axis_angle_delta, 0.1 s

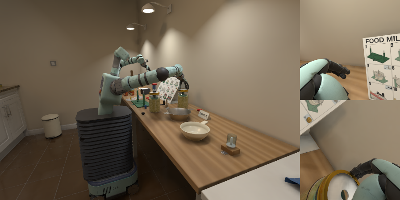R 665 -199 979, -1 0 -100, 98 21 -1, 81, tips 12 -12 103, 18 84 105, 4 84 106. L 538 314 1101, 26 -22 -94, -66 -75 0, 81, tips 13 10 103, 18 -89 104, 3 -90 105. Base. Camera -62 -1257 1210, 35 90 -25, 93 -36 -2

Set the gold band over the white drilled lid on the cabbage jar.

right position: 0.0 -0.2 -0.4; rotation: 0.00 -0.05 -1.00 9.5; gripper: 6.8; thumb: 0.3 3.7 0.3; index: -0.1 -2.1 0.2; middle: 0.0 -1.2 0.0
left position: 0.0 0.0 0.0; thumb: 0.0 0.0 0.0; index: 0.0 0.0 0.0; middle: 0.0 0.0 0.0
base: 0.0 0.0 0.0
